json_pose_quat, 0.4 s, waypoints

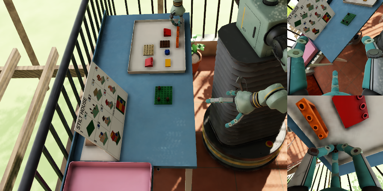R 290 -553 26, 0 0 -100, 26 -97 0, 10, tips 0 -11 146, 11 6 147, -12 7 146. L 386 365 279, 57 -51 -64, -68 -73 -2, 142, tips 0 82 147, 71 -41 147, -71 -41 147. Base. Camera 805 1111 1332, -9 -65 -76, -97 23 -9
{"right": {"position": [0.290, -0.553, 0.026], "rotation": [0.002, -0.991, -0.131, -0.001], "gripper": 0.010, "thumb": [0.000, -0.011, 0.146], "index": [0.011, 0.006, 0.147], "middle": [-0.012, 0.007, 0.146]}, "left": {"position": [0.386, 0.365, 0.279], "rotation": [0.146, 0.842, -0.335, 0.398], "gripper": 0.142, "thumb": [0.000, 0.082, 0.147], "index": [0.071, -0.041, 0.147], "middle": [-0.071, -0.041, 0.147]}, "base": [0.000, 0.000, 0.000]}

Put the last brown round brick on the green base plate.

{"right": {"position": [0.292, -0.546, 0.054], "gripper": 0.000, "thumb": [0.000, 0.003, 0.138], "index": [-0.009, -0.005, 0.133], "middle": [0.008, -0.004, 0.133]}}
